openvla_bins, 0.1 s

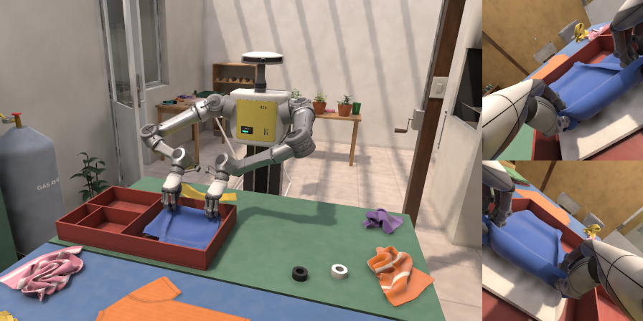R -299 208 1501, -5 97 23, -28 21 -94, 4, tips 17 42 134, 27 61 136, 6 63 137, -11 57 132. L -126 229 1453, -6 97 23, 28 -21 94, 3, tips 18 -46 132, 24 -66 136, 7 -65 136, -12 -60 132. Base. Camera 1595, 2 -94 -34

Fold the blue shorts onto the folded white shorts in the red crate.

128 129 132 130 128 128 0 128 128 128 128 128 128 128 128 128 128 128 128 128 129 131 130 128 128 0 128 128 128 128 128 128 128 128 128 128 128 128 128 128 128
